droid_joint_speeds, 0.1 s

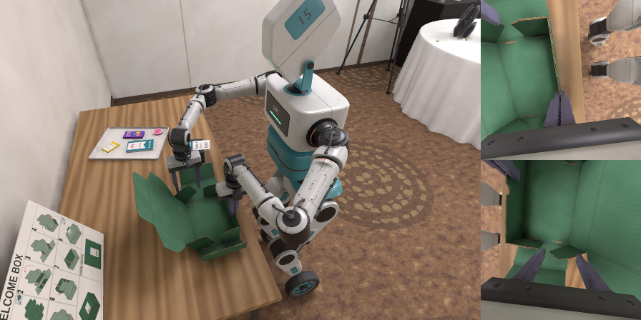R joints 83 12 -88 74 83 -89 -29, 511 -28 92, 1 0 -100, 100 4 1, 79. L joints 71 42 -85 123 71 -90 -8, 365 143 60, 5 -1 -100, -100 -4 -5, 3. Torso joints 351. Base. Camera 559 839 953, -23 -73 -65, -95 31 0

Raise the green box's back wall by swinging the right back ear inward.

[0.00, 0.00, 0.00, 0.00, 0.00, 0.00, 0.00, 0.39, 0.00, 0.00, 0.00, 0.00, 0.00, 0.00, 0.00, 1.00, 0.000, 0.000, 0.000, 0.00]
